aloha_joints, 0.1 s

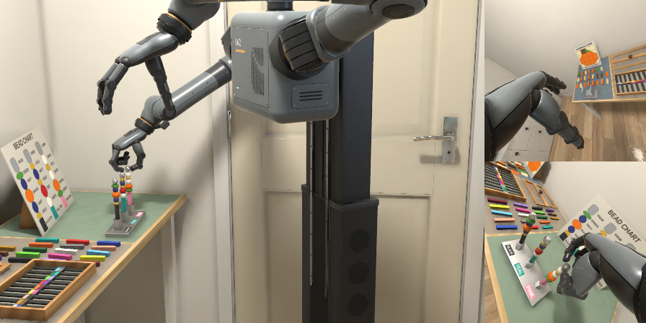R joints -58 66 17 120 62 -22 4, 332 -511 151, 6 2 -100, 100 4 6, 10, tips 17 28 107, 26 65 109, 6 44 75, -13 40 67. L joints 76 118 -63 128 -87 56 -143, 464 274 470, 6 -1 -100, -100 0 -6, 96, tips 17 13 122, 29 -106 123, 6 -107 125, -18 -107 121. Torso joints 804. Base. Camera 723 1416 639, -36 -90 -23, -93 38 -2
[1.319, 2.053, -1.091, 2.229, -1.518, 0.973, -2.497, 1.00, 0.017, 0.013, 0.122, 0.029, -0.106, 0.123, 0.006, -0.107, 0.125, -0.018, -0.107, 0.121, -1.005, 1.160, 0.301, 2.086, 1.076, -0.380, 0.076, 0.10, 0.017, 0.028, 0.107, 0.026, 0.065, 0.109, 0.006, 0.044, 0.075, -0.013, 0.040, 0.067, 0.804, 0.000, 0.000, 0.000]

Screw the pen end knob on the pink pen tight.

[1.320, 2.055, -1.090, 2.230, -1.516, 0.974, -2.498, 1.00, 0.017, 0.013, 0.122, 0.029, -0.106, 0.123, 0.006, -0.107, 0.125, -0.018, -0.107, 0.121, -1.010, 1.253, 0.365, 2.028, 1.575, -0.410, -0.439, 0.11, 0.017, 0.027, 0.107, 0.026, 0.065, 0.109, 0.006, 0.044, 0.074, -0.013, 0.040, 0.066, 0.803, 0.000, 0.000, 0.000]
